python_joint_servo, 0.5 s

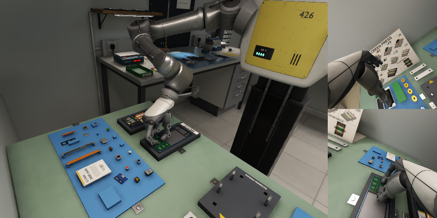R joints 53 56 -69 122 -149 69 -87, 527 -131 827, 2 21 -98, 100 -9 0, 4, tips 17 36 123, 19 65 125, 7 48 68, -11 47 60. L joints 53 77 -36 132 64 -86 64, 589 306 1112, 0 0 -100, -100 0 0, 104, tips 9 10 133, 25 -112 135, 7 -113 135, -11 -113 131. Torso joints 721. Base. Camera 850 219 1229, -60 -63 -50, -75 65 7
right.servo_j([0.921, 0.982, -1.200, 2.121, -2.603, 1.207, -1.523])
right.gripper.move(0.004)
right.move_thumb(0.017, 0.036, 0.123)
right.move_index(0.019, 0.065, 0.125)
right.move_middle(0.007, 0.048, 0.068)
right.move_ring(-0.011, 0.047, 0.060)
left.servo_j([0.923, 1.338, -0.622, 2.296, 1.121, -1.496, 1.112])
left.gripper.move(0.104)
left.move_thumb(0.009, 0.010, 0.133)
left.move_index(0.025, -0.112, 0.135)
left.move_middle(0.007, -0.113, 0.135)
left.move_ring(-0.011, -0.113, 0.131)
torso.move(0.721)
base.move(0.000, 0.000, 0.000)

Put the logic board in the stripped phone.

right.servo_j([0.916, 0.977, -1.203, 2.115, -2.610, 1.204, -1.523])
right.gripper.move(0.000)
right.move_thumb(0.018, 0.040, 0.121)
right.move_index(0.019, 0.061, 0.123)
